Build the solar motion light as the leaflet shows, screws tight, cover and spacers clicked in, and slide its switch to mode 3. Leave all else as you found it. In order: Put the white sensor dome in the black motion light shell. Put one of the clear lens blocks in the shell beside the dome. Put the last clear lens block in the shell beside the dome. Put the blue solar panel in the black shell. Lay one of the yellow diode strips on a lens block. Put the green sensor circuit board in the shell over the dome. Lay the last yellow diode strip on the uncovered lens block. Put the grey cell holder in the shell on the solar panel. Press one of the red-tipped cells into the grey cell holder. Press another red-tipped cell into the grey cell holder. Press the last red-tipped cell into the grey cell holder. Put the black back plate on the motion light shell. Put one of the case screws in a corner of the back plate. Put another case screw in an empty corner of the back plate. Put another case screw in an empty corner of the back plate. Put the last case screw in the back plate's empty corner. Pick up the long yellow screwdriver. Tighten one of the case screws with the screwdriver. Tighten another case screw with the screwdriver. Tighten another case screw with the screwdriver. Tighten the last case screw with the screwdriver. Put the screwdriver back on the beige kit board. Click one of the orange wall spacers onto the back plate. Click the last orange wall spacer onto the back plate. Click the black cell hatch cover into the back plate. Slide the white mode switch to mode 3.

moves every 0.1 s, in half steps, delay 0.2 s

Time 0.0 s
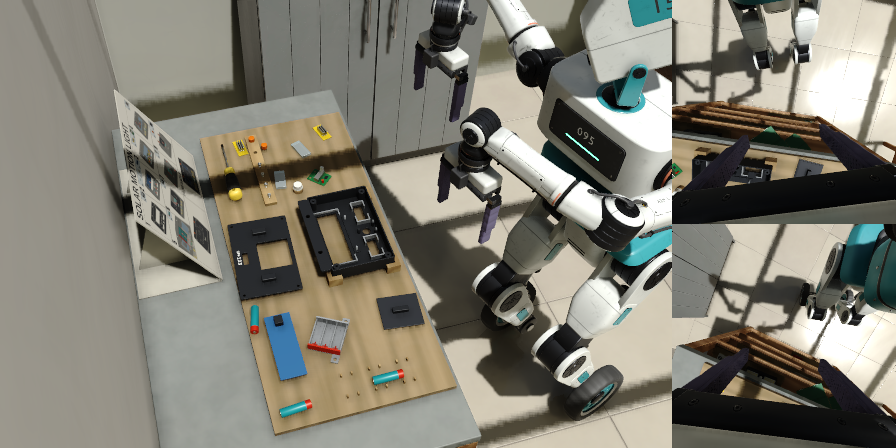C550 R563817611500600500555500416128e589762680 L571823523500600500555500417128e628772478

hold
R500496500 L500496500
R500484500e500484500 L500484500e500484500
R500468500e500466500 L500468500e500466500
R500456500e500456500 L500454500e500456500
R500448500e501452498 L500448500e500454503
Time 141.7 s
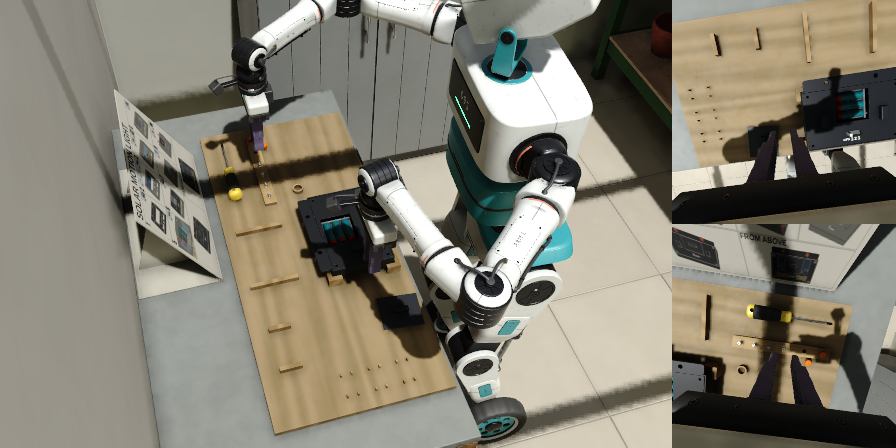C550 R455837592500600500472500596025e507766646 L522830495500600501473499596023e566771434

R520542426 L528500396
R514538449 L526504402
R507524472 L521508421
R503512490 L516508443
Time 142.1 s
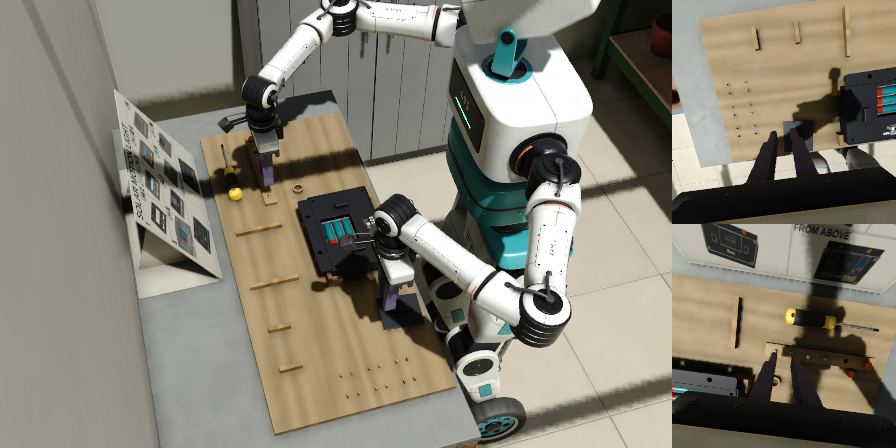C550 R461846572500600500472500596025e504770634 L528830472500600501473499596023e588770426

L508506468
R500502500 L502504488
hold
hold
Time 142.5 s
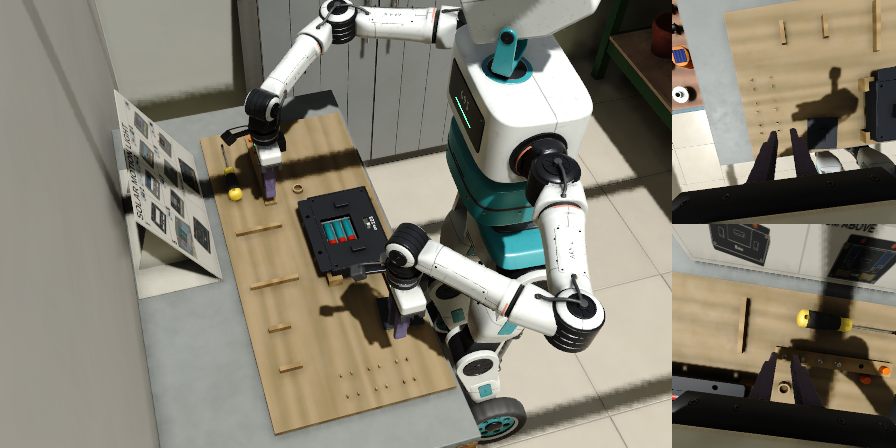C550 R462849568500600500472500596025e503772631 L532832458500600501473499596023e599771424

L500500500
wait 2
R499500502
R499502502501502498500
R500508500
R500514500
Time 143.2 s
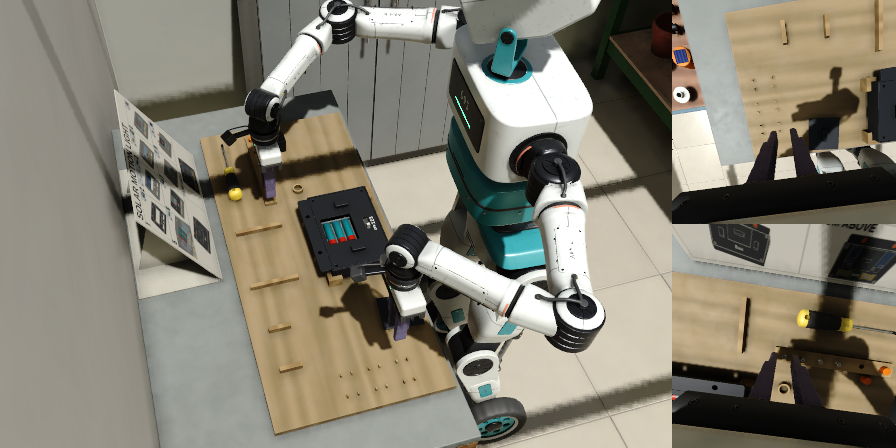C550 R462849569500600500472500596025e503772631 L532832458500600500473500596023e599771424

R499518502
R500518500
R500512500
R500506500
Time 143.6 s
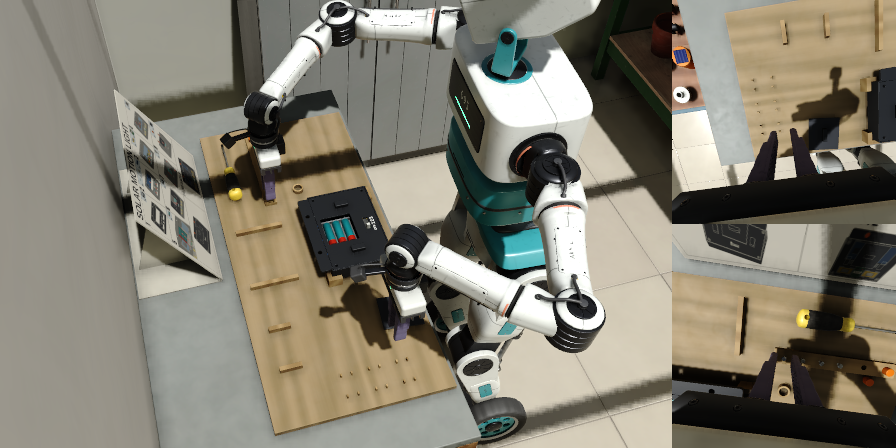C550 R462852569500600500473500596025e503773630 L532832458500600500473500596023e599771424

hold
hold
R500500500500500500482
hold
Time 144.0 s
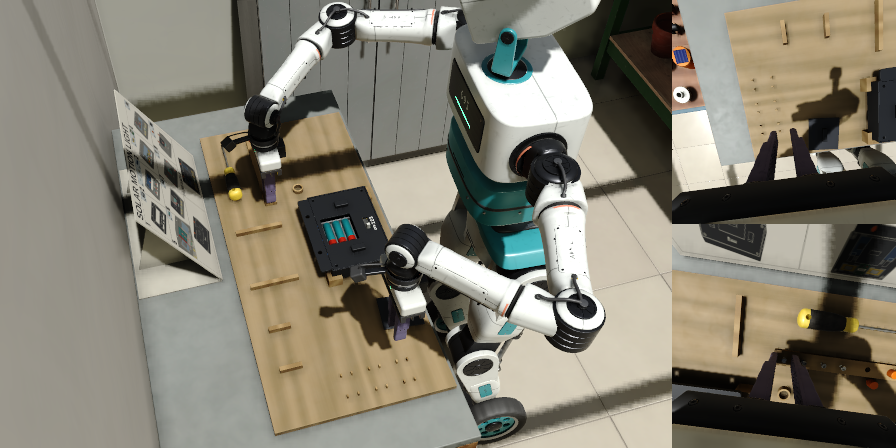C550 R462854569500600500473500596025e503774630 L532832458500600500473500596023e599771424

hold
hold
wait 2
R500490500
R500476500
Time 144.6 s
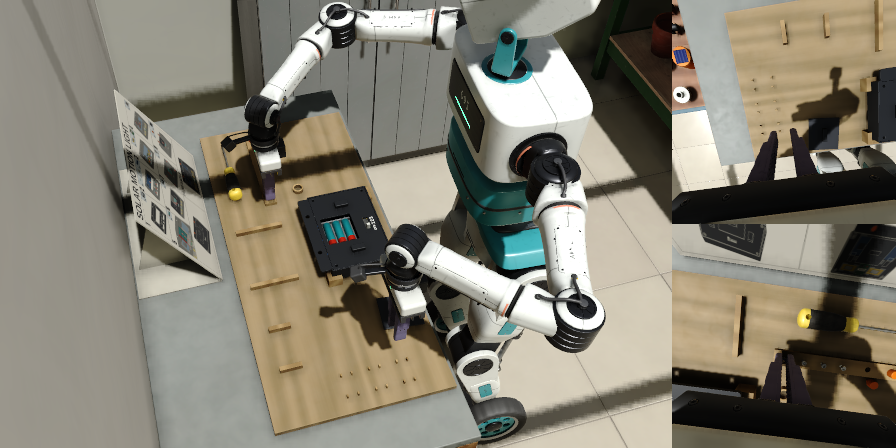C550 R462854569500600500473500596008e503774630 L532832458500600500473500596023e599771424

R504452495
R510438488
R522446467
R537466445
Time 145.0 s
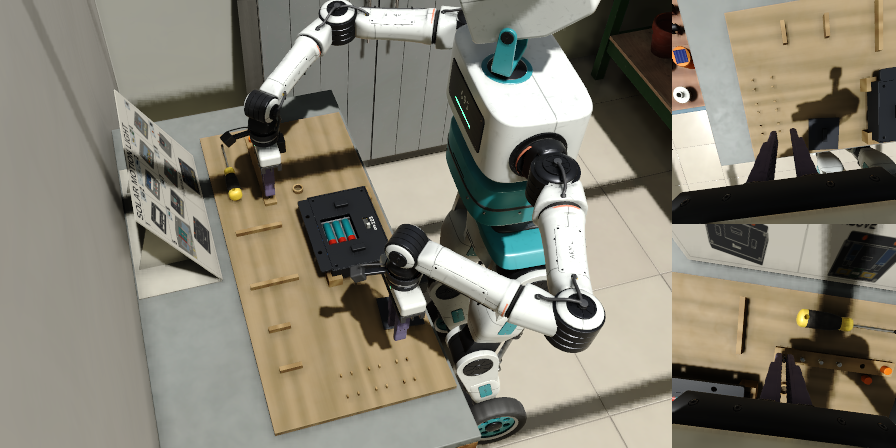C550 R462848568500600500473500596008e503772630 L532832458500600500473500596023e599771424

R548484429
R556494416
R558498413
R558498413
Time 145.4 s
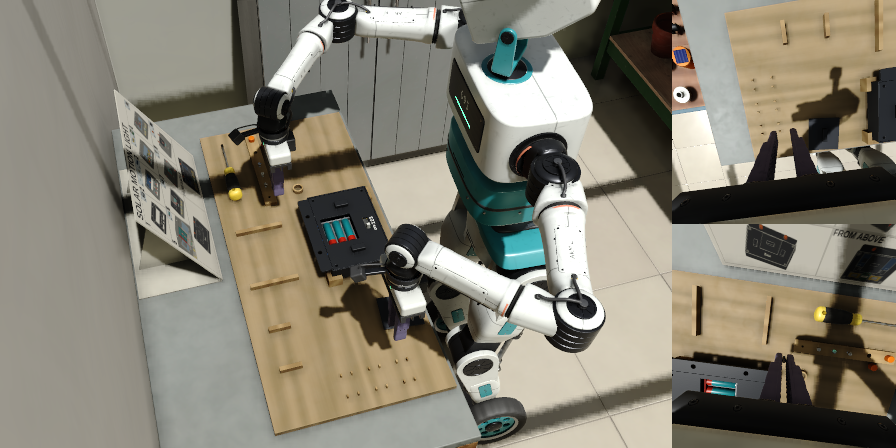C550 R470840557500600500473500596008e503768624 L532832458500600500473500596023e599771424

R560498412
R560498412
R558500413
R558500413
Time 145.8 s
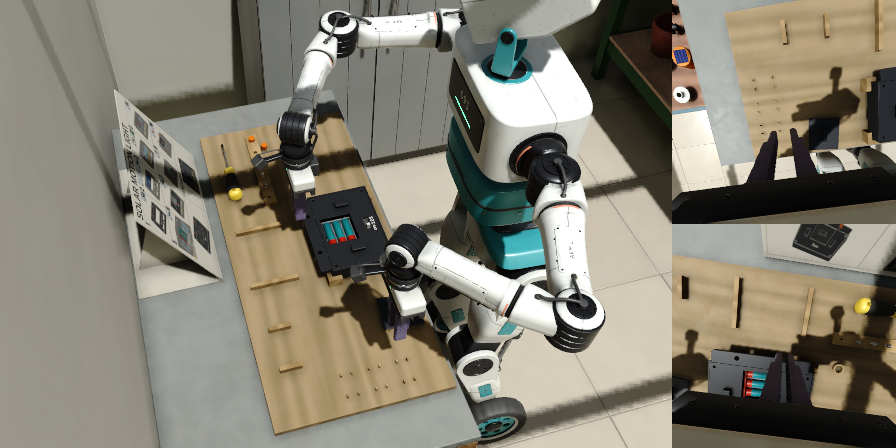C550 R483839538500600501473499596008e503767610 L532832458500600500473500596023e599771424

R556502416
R551506423
R539508444
R525510463
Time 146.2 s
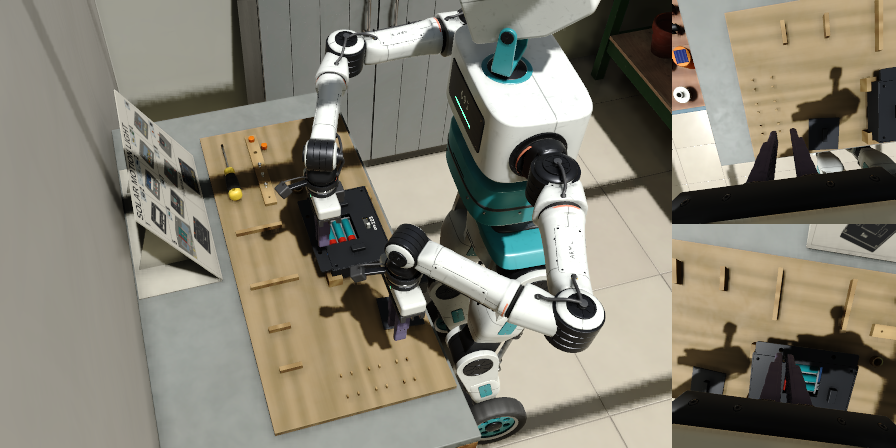C550 R496839519500600501473499596008e508768592 L532832458500600500473500596023e599771424

R511508483
R502504494
hold
hold
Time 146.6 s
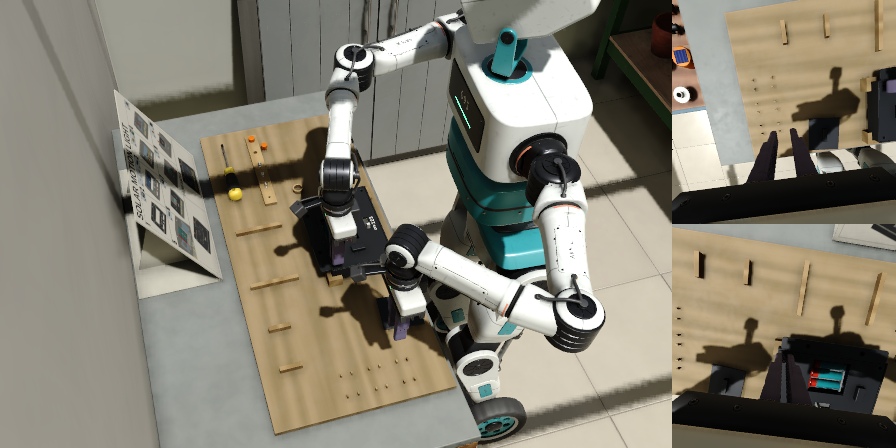C550 R502841510500600501473499596008e511769584 L532832458500600500473500596023e599771424

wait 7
R500502500
R502504501498498499500
R502506501
R499506502
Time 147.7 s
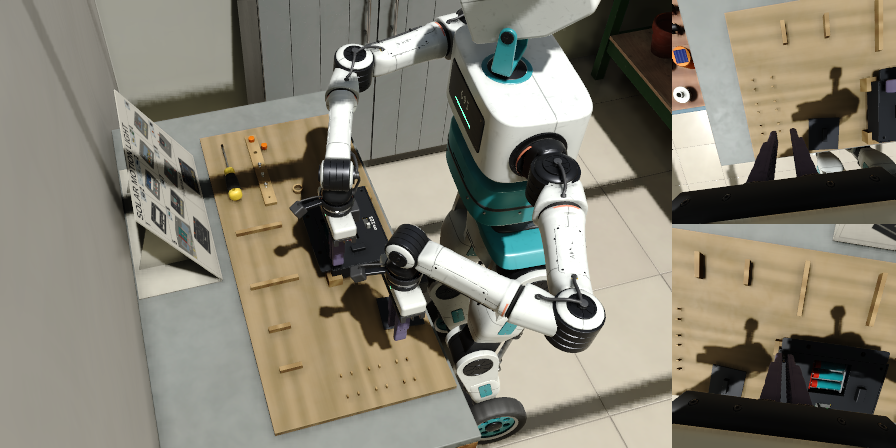C550 R502841510500600500473500596008e511769584 L532832458500600500473500596023e599771424

R497508500
R500510500
R501510498
R500510500
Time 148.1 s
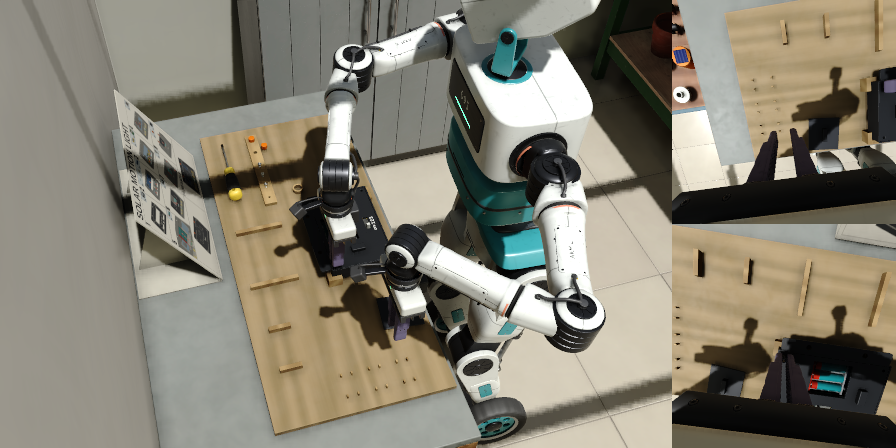C550 R502843510501600500472501596008e511770585 L532832458500600500473500596023e599771424

R500510500
R500510500
R500506500
hold
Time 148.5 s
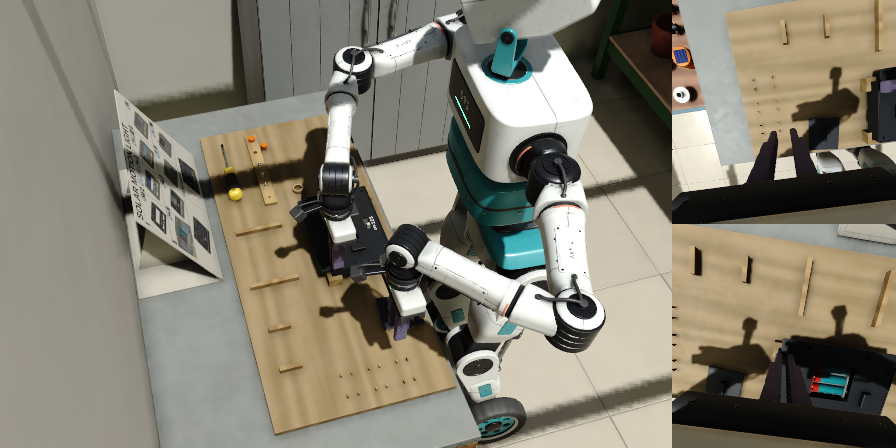C550 R502845510501600500472501596008e511771584 L532832458500600500473500596023e599771424

hold
R500500500500500500508
hold
hold
hold
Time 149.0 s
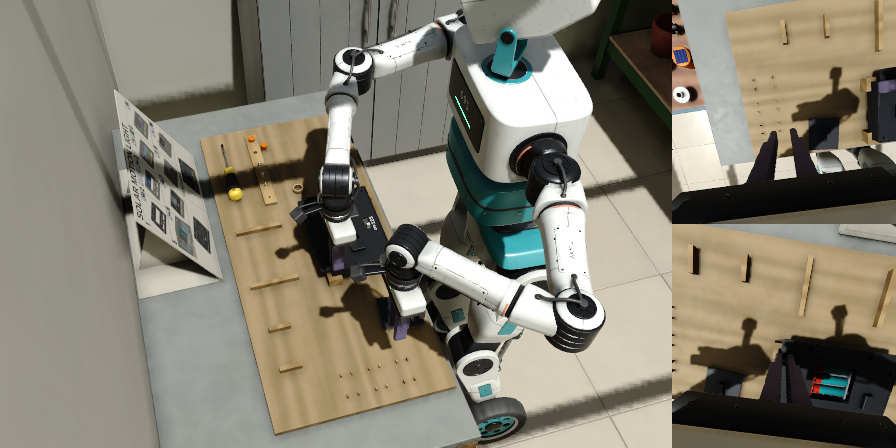C550 R502846510501600500472501596008e511772584 L532832458500600500473500596023e599771424

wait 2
R499498502
R497492503
R490482515
R479470535
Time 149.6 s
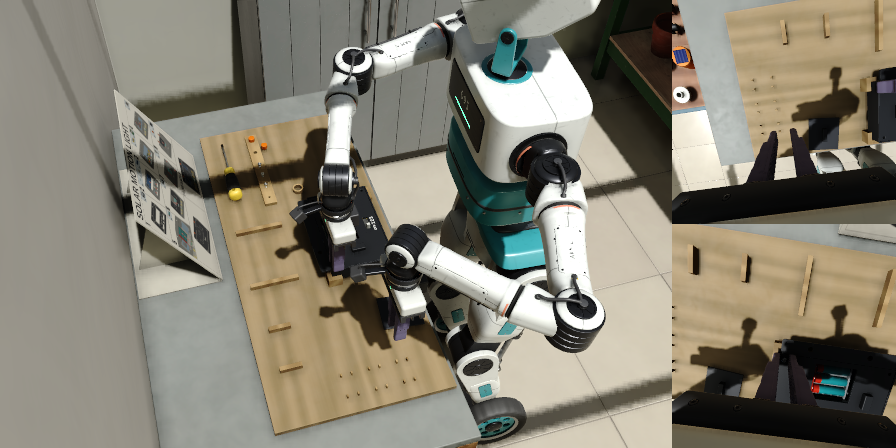C550 R502845510501600500472501596016e511772584 L532832458500600500473500596023e599771424

R466468555
R453474573
R449486585
R446496588e482488578
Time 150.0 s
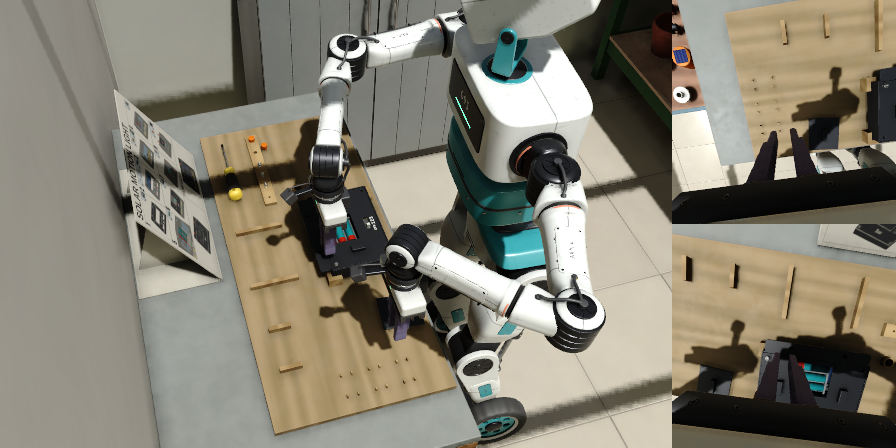C550 R496839519501600499472501596016e508768592 L532832458500600500473500596023e599771424

R445500589502500501509
R445500589
R446500588
R446500588
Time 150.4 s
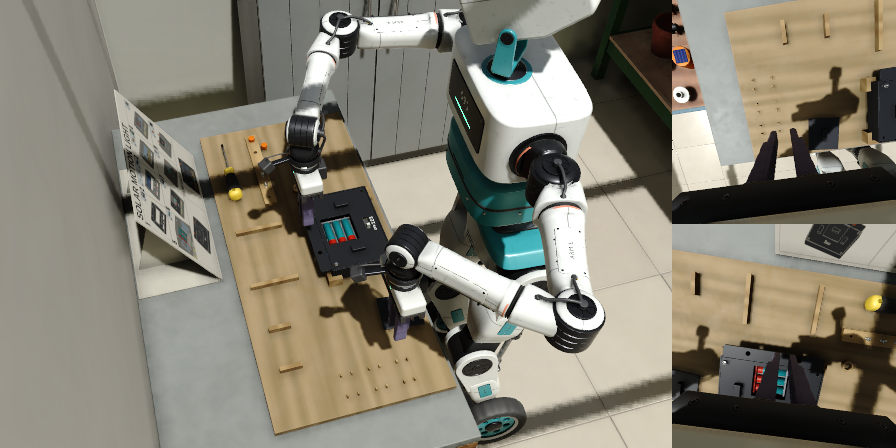C550 R484838539500600499472501596016e503766610 L532832458500600500473500596023e599771424

R445502589
R445504589
R446512588
R448526582
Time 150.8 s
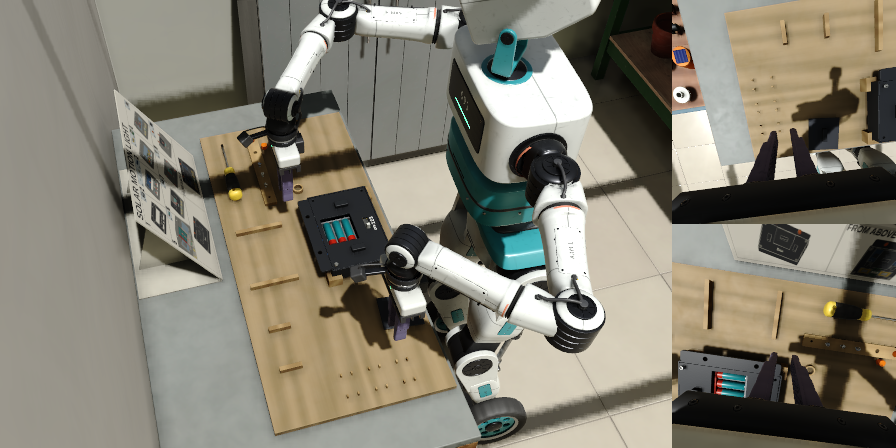C550 R472838558500600499472501596025e503766625 L532832458500600500473500596023e599771424

R457538568
R469542547
R483536527
R491522511
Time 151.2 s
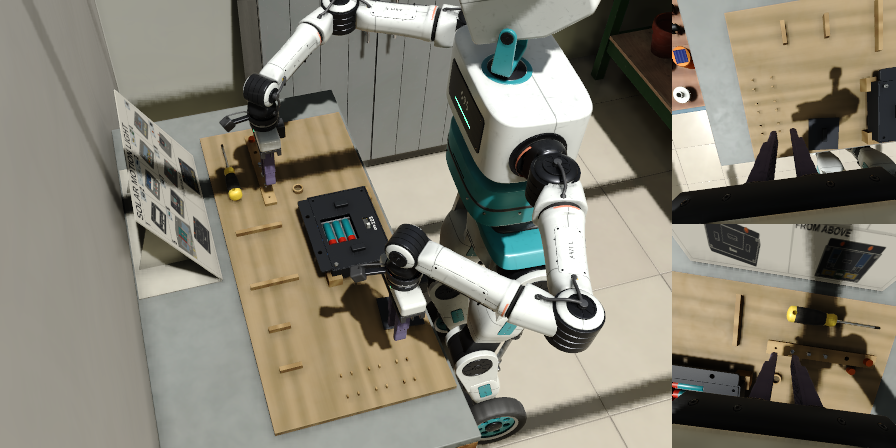C550 R461845575501600500472501596025e504769636 L532832458500600500473500596023e599771424

R497512503
hold
hold
hold
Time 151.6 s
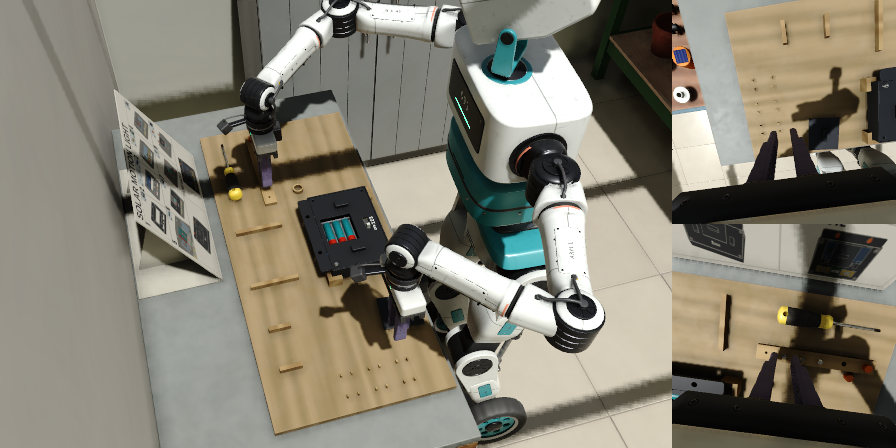C550 R460849577500600500472500596025e504772637 L532832458500600500473500596023e599771424

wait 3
R500502500
R500508500
R500514500
R498516499
R498516499
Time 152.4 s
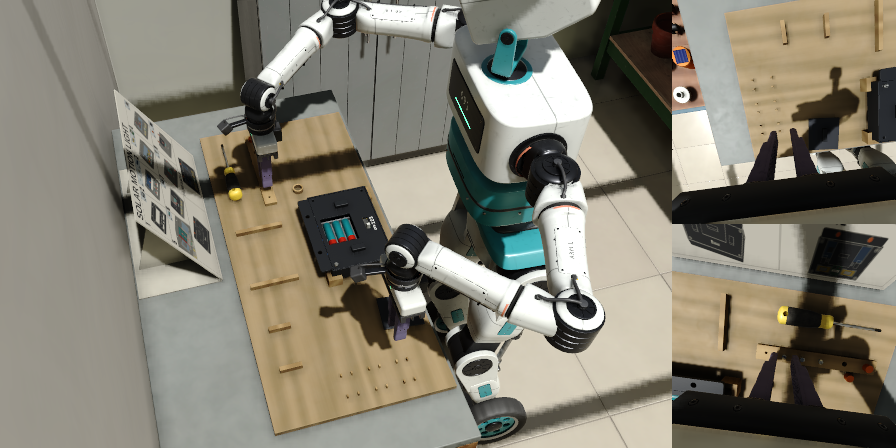C550 R460850577500600500472500596025e504772637 L532832458500600500473500596023e599771424

R500514500
hold
R500502500
R500500500500500500482
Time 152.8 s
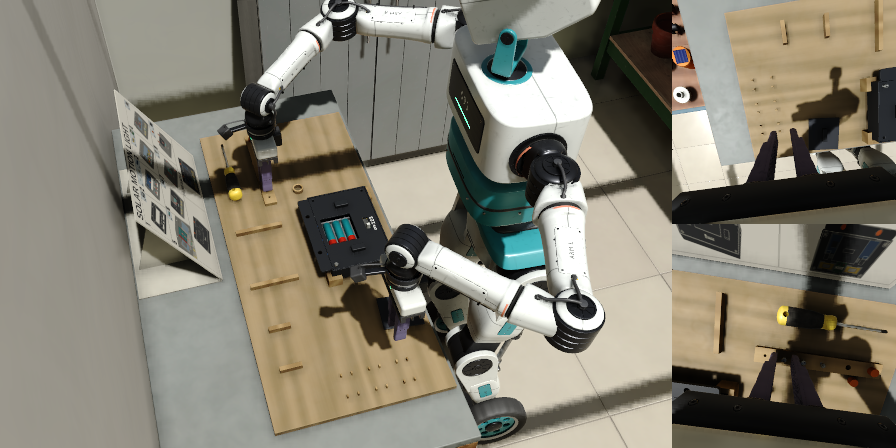C550 R459853577500600500472500596025e504774636 L532832458500600500473500596023e599771424

hold
hold
hold
hold
hold
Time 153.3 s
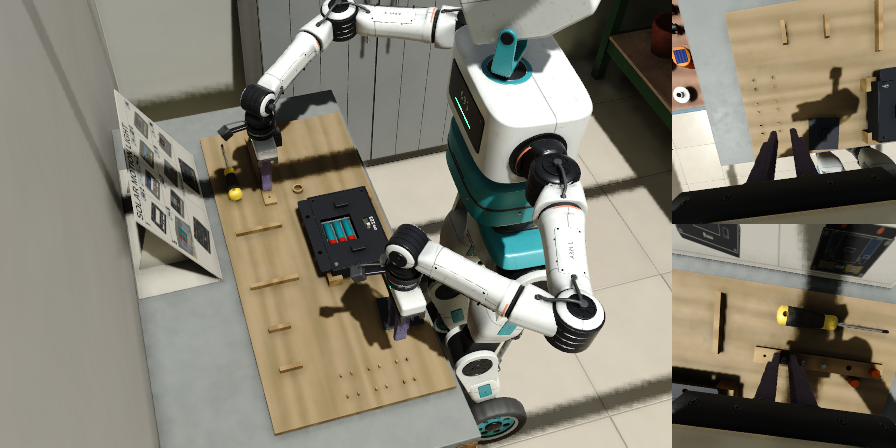C550 R459854577500600500472500596008e504774636 L532832458500600500473500596023e599771424

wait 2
R500488500
R501472498
R510446490
R524426481
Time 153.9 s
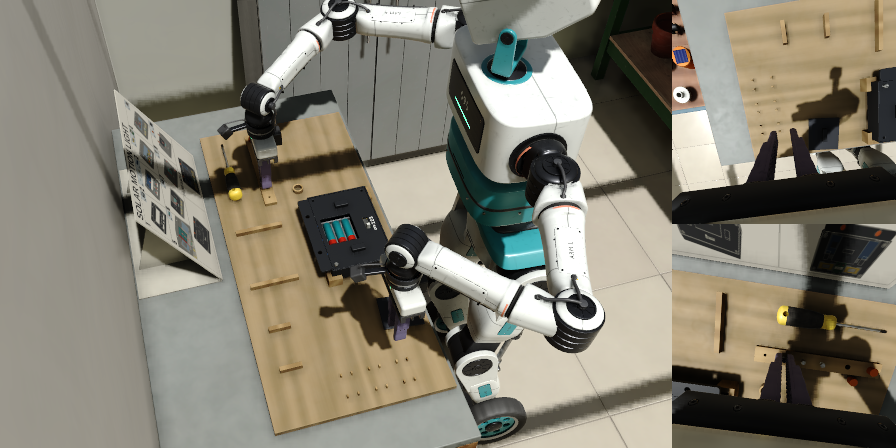C550 R459852577500600500472500596008e504774636 L532832458500600500473500596023e599771424

R545424464
R564438447
R577464434
R583488431
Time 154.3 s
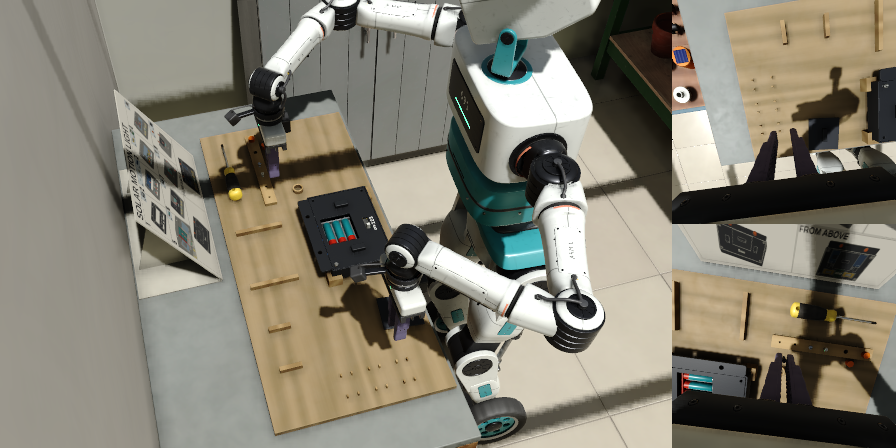C550 R467837571500600500472500596008e504767637 L532832458500600500473500596023e599771424

R584498429e495488462
R584500429
R584500429
R584500429
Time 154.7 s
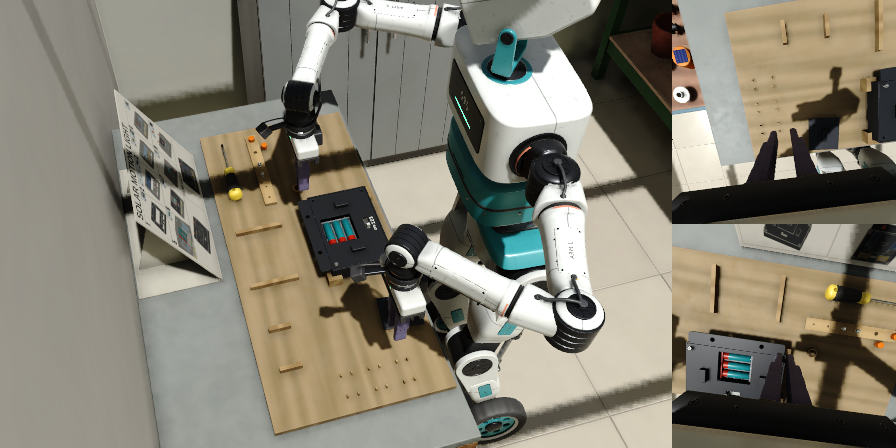C550 R485834556500600500472500596008e504763630 L532832458500600500473500596023e599771424

R584500429
R584500429
R583500431
R583502431
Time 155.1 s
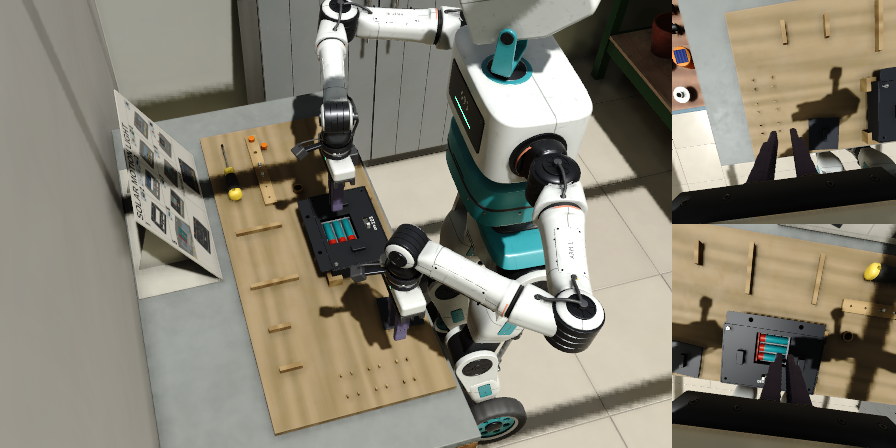C550 R504834540500600500472500596008e503762617 L532832458500600500473500596023e599771424

R580508431
R577518434
R563526448
R545530462
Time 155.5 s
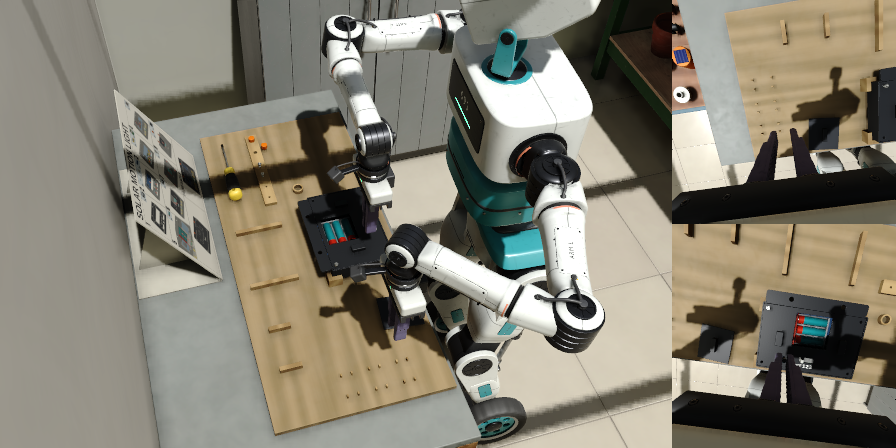C550 R523835525500600500472500596008e506762600 L532832458500600500473500596023e599771424

R524524481
R508514494
R501506498
hold
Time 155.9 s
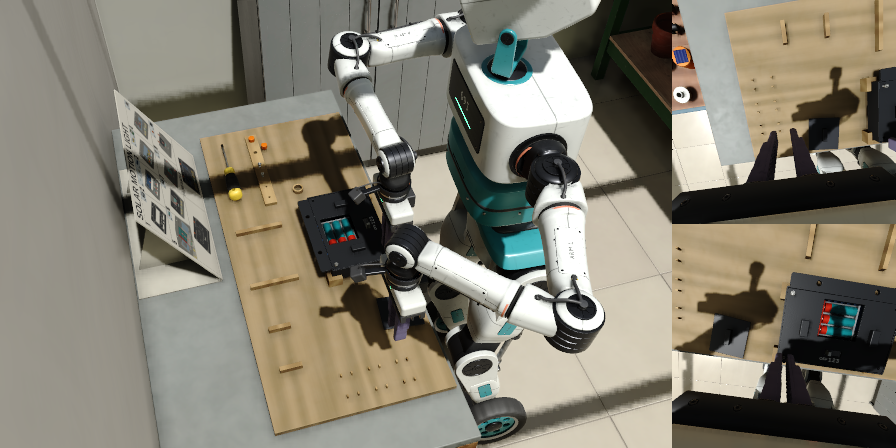C550 R531840518500600500472500596008e509765590 L532832458500600500473500596023e599771424

R500502500
hold
hold
hold
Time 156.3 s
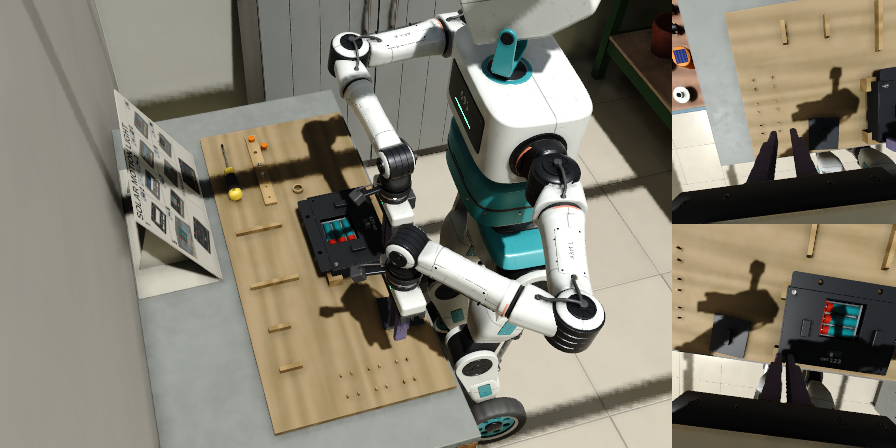C550 R531841518500600500472500596008e509765589 L532832458500600500473500596023e599771424

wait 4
R498502499502500501500
R498504499
R500508500
R500510500
R500510500
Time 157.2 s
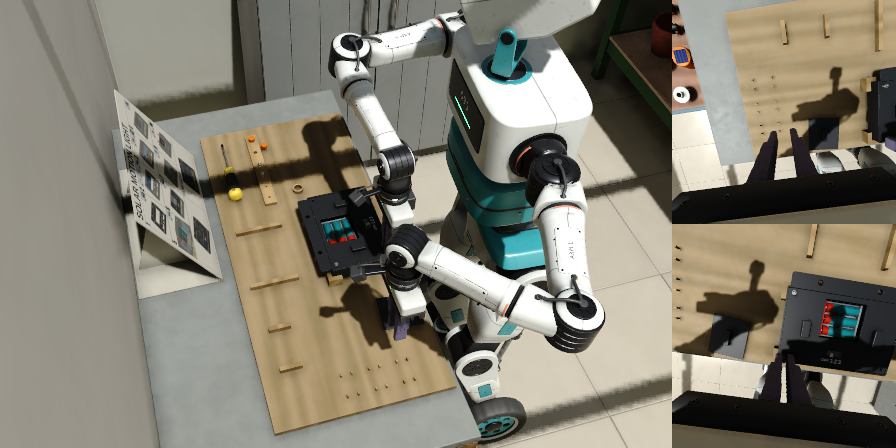C550 R531842518500600501472499596008e509766589 L532832458500600500473500596023e599771424

R500510500
R500510500
R500508500
R500508500
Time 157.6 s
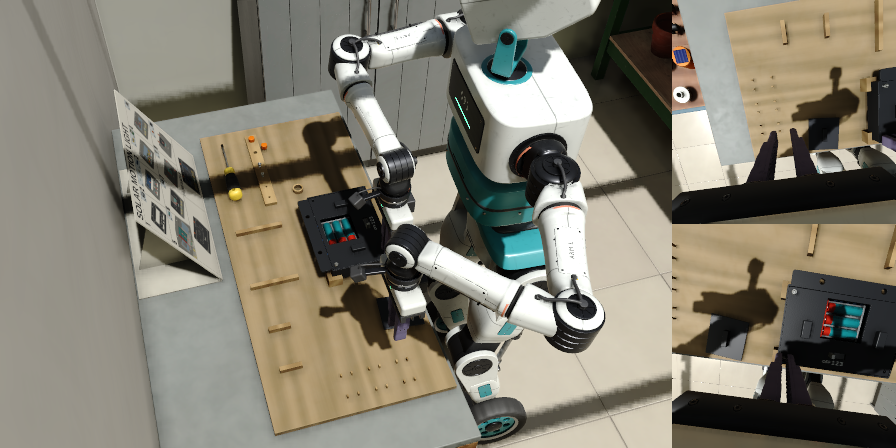C550 R531844518500600500472499596008e509767589 L532832458500600500473500596023e599771424

R500508500
hold
hold
hold
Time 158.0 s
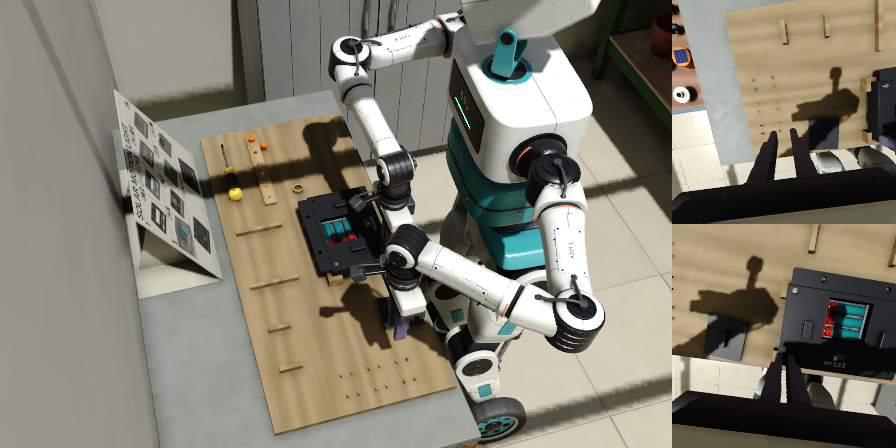C550 R531846518500600501472499596008e509768589 L532832458500600500473500596023e599771424

R500500500501500498508
hold
R500500500500500500500
hold
R499496502
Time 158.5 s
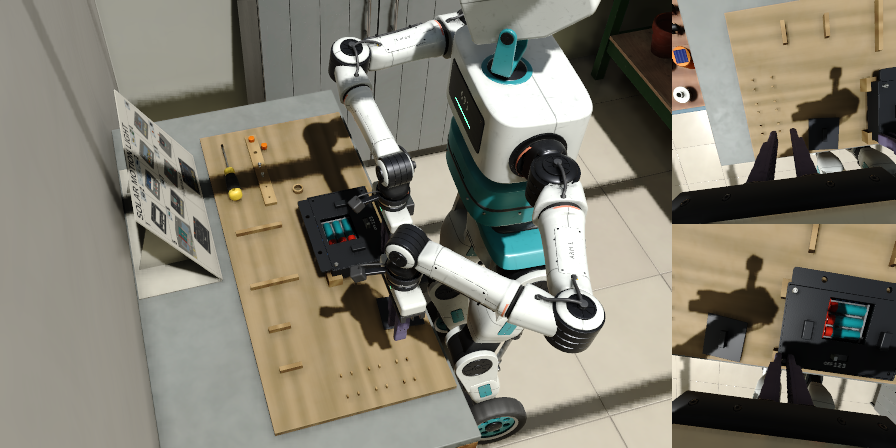C550 R531846518500600501472499596016e509768588 L532832458500600500473500596023e599771424

R495490503
R483480514
R466468532
R448466551
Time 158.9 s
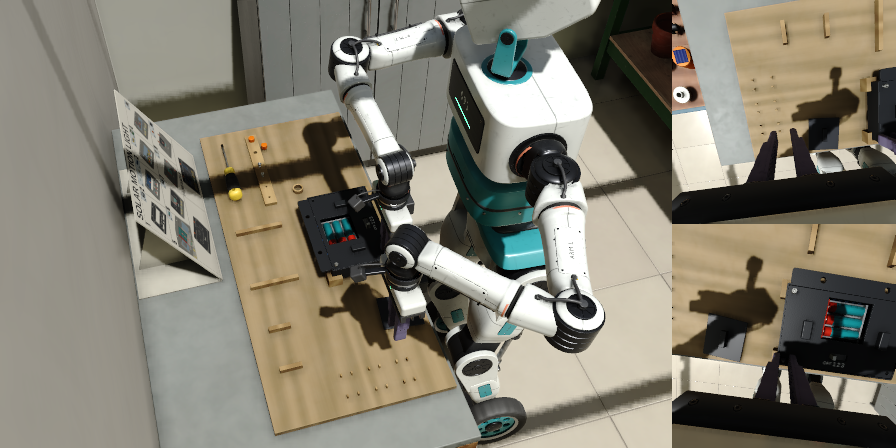C550 R531845518500600501472499596016e509767589 L532832458500600500473500596023e599771424

R431478565
R422490573
R421496575500500500500
R419500576500500500509
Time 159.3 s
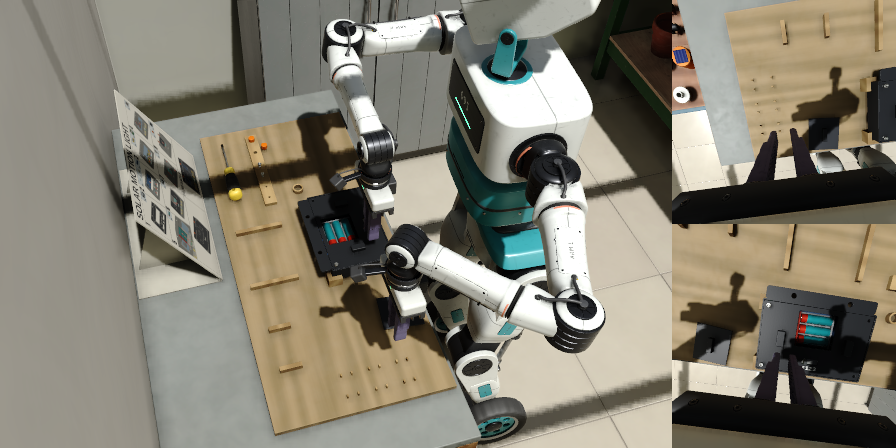C550 R519839528500600500472500596016e505764602 L532832458500600500473500596023e599771424

R419502576
R419502576
R421500575
R419500573
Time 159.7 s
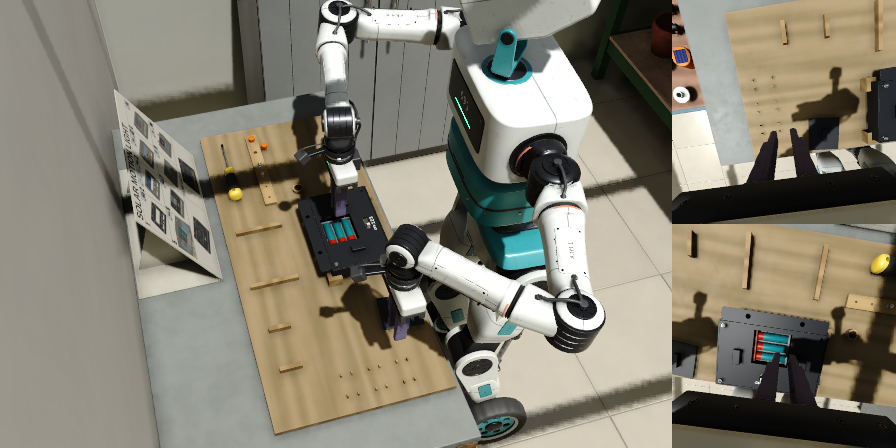C550 R501838545500600500472500596016e503764620 L532832458500600500473500596023e599771424

R418500575
R419500576
R421500575
R419506573
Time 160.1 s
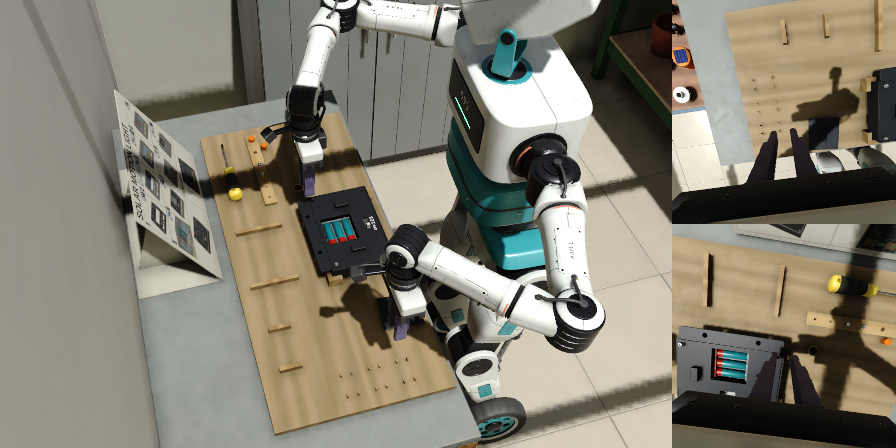C550 R483838562501600500472500596025e504765634 L532832458500600500473500596023e599771424

R420518572e507504524
R431532565
R447544549
R466544532500500503500
